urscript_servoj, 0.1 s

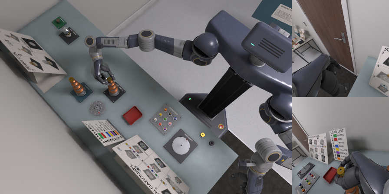R joints 63 80 -72 14 131 -108 -37, 469 -497 197, -21 81 -54, 97 25 1, 11, tips 15 29 124, 15 65 125, 6 44 75, -10 40 66, -21 39 59. L joints 66 94 -57 120 67 -111 106, 443 288 325, 29 -18 -94, -54 -84 -1, 32, tips 16 -14 124, 15 -79 125, 6 -43 74, -10 -40 66, -21 -39 59. Torso joints 600. Base. Camera 671 -17 1300, -23 -24 -94, -71 70 0
servoj([1.1074, 1.3937, -1.2568, 0.2449, 2.2908, -1.8796, -0.6505]) # right
rq_move(226) # right
set_thumb([0.015, 0.029, 0.124]) # right
set_index([0.015, 0.065, 0.125]) # right
set_middle([0.006, 0.044, 0.075]) # right
set_ring([-0.010, 0.040, 0.066]) # right
set_little([-0.021, 0.039, 0.059]) # right
servoj([1.1467, 1.6460, -0.9956, 2.0996, 1.1630, -1.9349, 1.8535]) # left
rq_move(169) # left
set_thumb([0.016, -0.014, 0.124]) # left
set_index([0.015, -0.079, 0.125]) # left
set_middle([0.006, -0.043, 0.074]) # left
set_ring([-0.010, -0.040, 0.066]) # left
set_little([-0.021, -0.039, 0.059]) # left
set_torso([0.600])
set_base([0.000, 0.000, 0.0000])

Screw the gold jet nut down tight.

servoj([1.1250, 1.3867, -1.2577, 0.2914, 2.2906, -1.8675, -0.6346]) # right
rq_move(241) # right
set_thumb([0.015, 0.033, 0.124]) # right
set_index([0.015, 0.060, 0.125]) # right
set_middle([0.006, 0.043, 0.075]) # right
servoj([1.1519, 1.6435, -0.9945, 2.1002, 1.1627, -1.9325, 1.8492]) # left
set_base([0.000, 0.000, -0.0001])
